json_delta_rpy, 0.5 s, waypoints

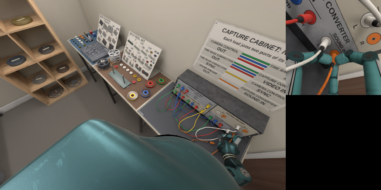R 580 -284 917, 98 -7 -17, 2 -87 49, 8, tips 0 -12 134, 11 6 133, -10 6 134. Base. Camera 77 48 1614, 40 37 -84, 68 -73 0

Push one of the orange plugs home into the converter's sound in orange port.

{"arm": {"position": {"x": 18.6, "y": -0.5, "z": -2.2}, "rotation": {"roll": -0.1, "pitch": 0.3, "yaw": 0.1}, "grip": 0.00, "thumb": {"thumb_x": 0.0, "thumb_y": 16.9, "thumb_z": -13.2}, "index": {"index_x": -22.0, "index_y": -12.0, "index_z": -18.7}, "middle": {"middle_x": 21.0, "middle_y": -12.0, "middle_z": -19.6}}, "base": {"forward": -0.1, "left": 0.0, "turn_left": 0.0}}
